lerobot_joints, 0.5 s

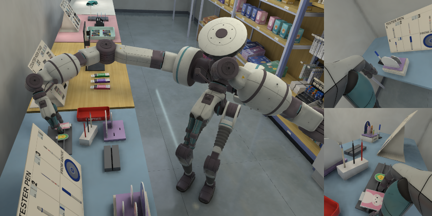R joints -37 117 57 56 150 -78 -59, 762 -589 27, -27 26 -93, 69 73 0, 40, tips 21 16 153, 22 99 155, 8 54 93. L joints 138 45 -70 112 74 -98 62, 724 134 290, 0 0 -100, -100 0 0, 119, tips 22 14 152, 30 -130 154, 6 -130 154. Torso joints 278. Base. Camera 1471 360 887, -75 -38 -55, -50 86 8
{"right_j1.pos": -36.9, "right_j2.pos": 116.7, "right_j3.pos": 56.6, "right_j4.pos": 55.9, "right_j5.pos": 149.7, "right_j6.pos": -78.3, "right_j7.pos": -58.9, "right_grip.pos": 34, "right_thumb_x.pos": 21.5, "right_thumb_y.pos": 16.1, "right_thumb_z.pos": 153.4, "right_index_x.pos": 21.8, "right_index_y.pos": 98.9, "right_index_z.pos": 154.7, "right_middle_x.pos": 8.4, "right_middle_y.pos": 54.4, "right_middle_z.pos": 93.1, "left_j1.pos": 137.9, "left_j2.pos": 45.2, "left_j3.pos": -69.8, "left_j4.pos": 111.5, "left_j5.pos": 74.1, "left_j6.pos": -97.8, "left_j7.pos": 62.1, "left_grip.pos": 100, "left_thumb_x.pos": 21.5, "left_thumb_y.pos": 13.6, "left_thumb_z.pos": 151.9, "left_index_x.pos": 29.9, "left_index_y.pos": -129.6, "left_index_z.pos": 153.6, "left_middle_x.pos": 5.8, "left_middle_y.pos": -130.1, "left_middle_z.pos": 154.5, "t1.pos": 277.8, "forward.pos": 0.0, "left.pos": 0.0, "turn_left.pos": 0.0}

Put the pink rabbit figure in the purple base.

{"right_j1.pos": -37.0, "right_j2.pos": 116.8, "right_j3.pos": 56.5, "right_j4.pos": 55.8, "right_j5.pos": 149.6, "right_j6.pos": -78.3, "right_j7.pos": -59.0, "right_grip.pos": 28, "right_thumb_x.pos": 20.6, "right_thumb_y.pos": 18.1, "right_thumb_z.pos": 153.4, "right_index_x.pos": 21.5, "right_index_y.pos": 95.5, "right_index_z.pos": 154.7, "right_middle_x.pos": 8.4, "right_middle_y.pos": 54.4, "right_middle_z.pos": 93.8, "left_j1.pos": 137.9, "left_j2.pos": 45.1, "left_j3.pos": -69.8, "left_j4.pos": 111.5, "left_j5.pos": 74.1, "left_j6.pos": -97.8, "left_j7.pos": 62.1, "left_grip.pos": 100, "left_thumb_x.pos": 21.5, "left_thumb_y.pos": 13.6, "left_thumb_z.pos": 151.9, "left_index_x.pos": 29.9, "left_index_y.pos": -129.6, "left_index_z.pos": 153.6, "left_middle_x.pos": 5.8, "left_middle_y.pos": -130.1, "left_middle_z.pos": 154.5, "t1.pos": 277.8, "forward.pos": 0.1, "left.pos": 0.0, "turn_left.pos": 0.0}
